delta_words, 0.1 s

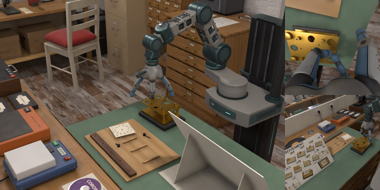R 38 800 1510, 0 100 0, -1 0 100, 2, tips 0 -10 157, 98 0 156, 0 11 157, -98 0 156. Base. Camera 1725, 0 47 88, 100 1 0

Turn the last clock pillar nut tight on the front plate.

R up 3 cw 1 close 1t500500498i521500487m500498497r479500487 B500500500
